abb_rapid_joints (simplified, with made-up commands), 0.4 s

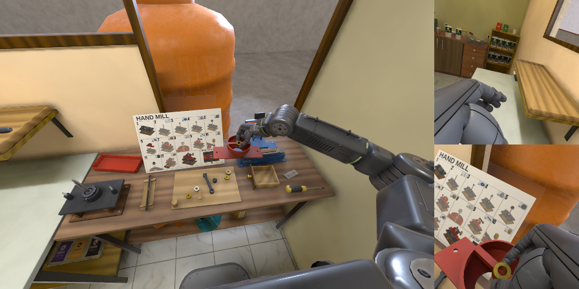R joints 61 59 -62 115 66 -57 51, 522 -160 257, -7 37 -93, 98 18 0, 9, tips 12 23 104, 13 52 105, 5 38 53, -8 35 47, -18 35 43. L joints 13 142 -4 142 -111 78 5, 399 420 482, 79 25 -56, 30 -95 0, 81, tips 13 10 103, 18 -89 104, 3 -89 105, -11 -90 102, -24 -88 86. Torso joints 776. Base. Head -9 46. Camera 133 -12 668, 69 -10 -72, -15 -99 0
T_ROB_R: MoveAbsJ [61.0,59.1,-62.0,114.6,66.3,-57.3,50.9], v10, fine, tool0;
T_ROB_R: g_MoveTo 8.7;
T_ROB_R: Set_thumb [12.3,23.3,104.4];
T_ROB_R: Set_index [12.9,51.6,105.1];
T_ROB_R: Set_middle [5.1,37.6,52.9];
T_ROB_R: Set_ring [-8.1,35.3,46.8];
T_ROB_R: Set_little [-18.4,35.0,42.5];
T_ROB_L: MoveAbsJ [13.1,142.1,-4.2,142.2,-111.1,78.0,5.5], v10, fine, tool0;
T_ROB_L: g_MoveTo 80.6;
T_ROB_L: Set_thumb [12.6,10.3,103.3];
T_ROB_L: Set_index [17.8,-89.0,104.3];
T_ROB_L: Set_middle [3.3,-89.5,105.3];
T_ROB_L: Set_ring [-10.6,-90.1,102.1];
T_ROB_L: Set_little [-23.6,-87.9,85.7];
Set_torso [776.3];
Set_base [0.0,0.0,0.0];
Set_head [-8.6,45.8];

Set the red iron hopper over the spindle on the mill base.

T_ROB_R: MoveAbsJ [62.3,55.3,-62.1,113.3,68.7,-58.3,47.1], v80, fine, tool0;
T_ROB_R: g_MoveTo 0.0;
T_ROB_R: Set_thumb [14.2,40.2,99.3];
T_ROB_R: Set_index [15.3,36.2,99.3];
T_ROB_R: Set_middle [5.0,37.7,52.9];
T_ROB_R: Set_ring [-8.1,35.5,46.7];
T_ROB_R: Set_little [-18.2,35.0,42.5];
T_ROB_L: MoveAbsJ [13.2,142.1,-4.3,142.3,-111.1,78.0,5.5], v10, fine, tool0;
Set_base [0.0,0.2,0.0];
